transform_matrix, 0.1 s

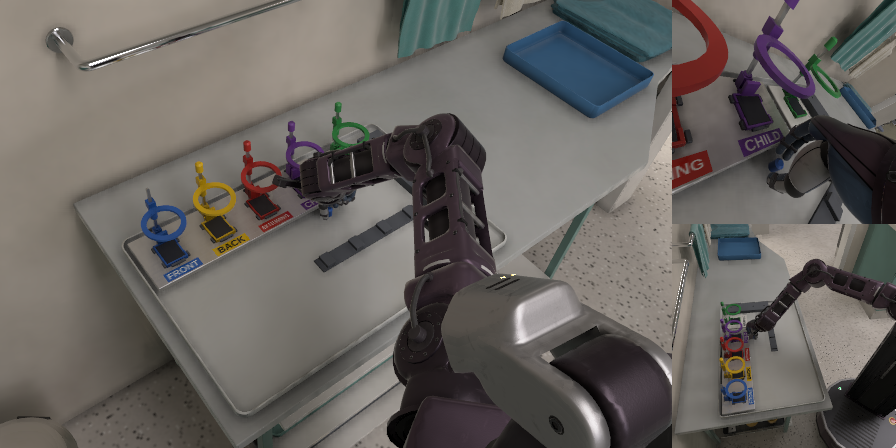R 239 -668 783, 0 0 -100, -26 -97 0, 24, tips 13 21 104, 19 58 105, 6 57 105, -9 34 55, -18 33 50. Base. Camera 185 149 1684, 3 -65 -76, -99 -12 7
matrix: 0.967 -0.255 -0.001 0.239 -0.255 -0.967 -0.001 -0.668 -0.001 0.001 -1.000 0.783; gripper: 0.024; thumb: 0.013 0.021 0.104; index: 0.019 0.058 0.105; middle: 0.006 0.057 0.105; ring: -0.009 0.034 0.055; little: -0.018 0.033 0.050
base: 0.000 0.000 0.000

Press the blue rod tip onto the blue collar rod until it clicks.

matrix: 0.967 -0.255 -0.002 0.239 -0.255 -0.967 0.000 -0.667 -0.001 0.001 -1.000 0.783; gripper: 0.023; thumb: 0.013 0.023 0.104; index: 0.019 0.056 0.105; middle: 0.006 0.055 0.105
